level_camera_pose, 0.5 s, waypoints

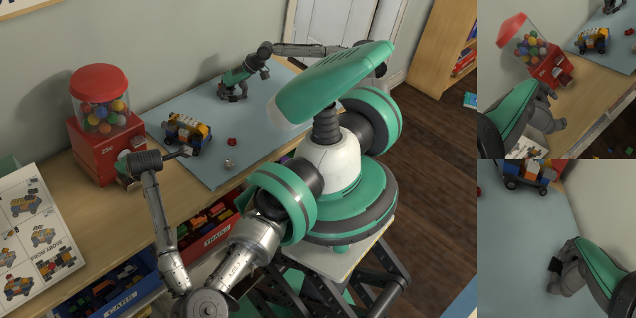R 48 1136 1379, 0 100 0, -99 0 -16, 17, tips 17 23 106, 18 66 107, 6 43 74, -10 40 66, -22 39 60. L -182 962 815, 0 100 1, 45 0 -89, 29, tips 15 -17 124, 15 -77 125, 6 -44 74, -10 -41 66, -22 -39 60. Base. Camera 1140, 5 72 69, 100 -6 0
R512784595500600500401500484017t500500500i500500500m500500500r500500500l500500500 L455740454500600501545500411029t500500500i500500500m500500500r500500500l500500500 B500500500

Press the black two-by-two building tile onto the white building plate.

R512783595500600500401500484001t501510498i502491496m500500494r500500495l501501497 L454741454500600500545500411029i500501500m501501500l501500500
